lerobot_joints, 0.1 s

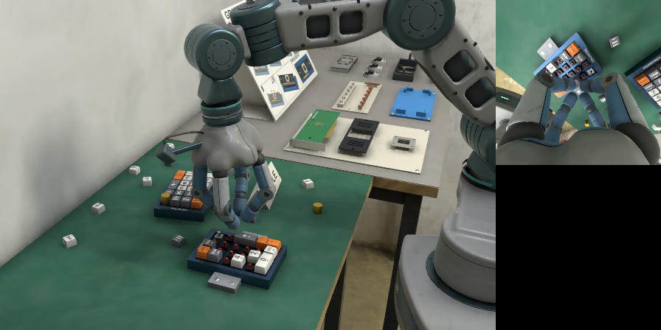R joints 113 -116 36 71 -19 79 125, 425 -85 68, -13 5 -99, -23 -97 -2, 16, tips 0 -19 155, 17 0 153, 0 16 153, -16 0 153. Torso joints 527. Base. Camera 405 638 530, 0 -89 -46, -100 -1 1
{"j1.pos": 112.6, "j2.pos": -116.3, "j3.pos": 36.4, "j4.pos": 71.2, "j5.pos": -18.7, "j6.pos": 79.0, "j7.pos": 125.4, "grip.pos": 10, "thumb_x.pos": 0.0, "thumb_y.pos": -19.5, "thumb_z.pos": 154.8, "index_x.pos": 16.8, "index_y.pos": 0.0, "index_z.pos": 153.4, "middle_x.pos": 0.0, "middle_y.pos": 15.9, "middle_z.pos": 153.2, "ring_x.pos": -15.8, "ring_y.pos": 0.0, "ring_z.pos": 153.1, "t1.pos": 526.5, "forward.pos": 0.0, "left.pos": 0.0, "turn_left.pos": 0.0}

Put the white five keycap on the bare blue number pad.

{"j1.pos": 119.9, "j2.pos": -118.6, "j3.pos": 30.7, "j4.pos": 80.0, "j5.pos": -8.2, "j6.pos": 75.4, "j7.pos": 102.5, "grip.pos": 20, "thumb_x.pos": 0.0, "thumb_y.pos": -25.3, "thumb_z.pos": 157.4, "index_x.pos": 25.8, "index_y.pos": 0.0, "index_z.pos": 157.5, "middle_x.pos": 0.0, "middle_y.pos": 25.6, "middle_z.pos": 157.3, "ring_x.pos": -25.5, "ring_y.pos": 0.0, "ring_z.pos": 157.2, "t1.pos": 527.1, "forward.pos": 0.1, "left.pos": 0.0, "turn_left.pos": 0.0}
